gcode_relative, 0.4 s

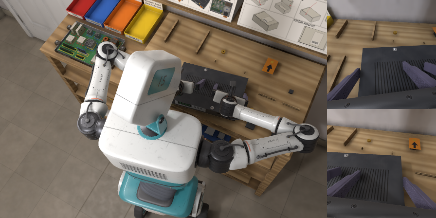R 465 -215 76, 70 5 -71, -7 -99 -14, 128. L 485 -13 77, 69 -13 -71, -5 -99 12, 128. Base. Camera -311 -257 1448, 40 21 -89, 28 -95 -10

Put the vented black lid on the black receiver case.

T1 G91 G1 X-0.3 Y-8.0 Z10.3 A-0.2 B0.1 C-0.2 S128.0
T2 G91 G1 X0.8 Y8.1 Z10.0 A0.3 B-0.1 C0.3 S127.9
